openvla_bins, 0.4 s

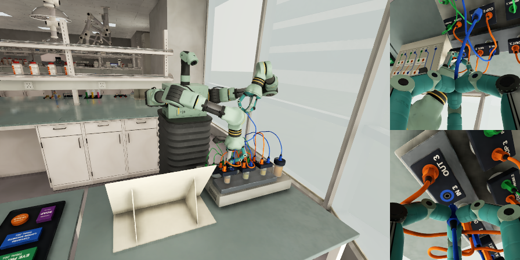R 191 155 946, 4 90 44, 60 -37 71, 8, tips 0 -14 132, 8 5 132, -11 5 132. L 259 -93 994, -39 92 8, 74 27 61, 0, tips 0 8 133, 7 -4 133, -6 -4 134. Base. Camera 658, 4 -94 -33

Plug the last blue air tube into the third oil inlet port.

128 128 128 128 128 128 0 128 129 127 128 128 127 128 128 127 130 133 129 128 128 129 25 128 128 128 128 128 128 128 128 128 128 128 128
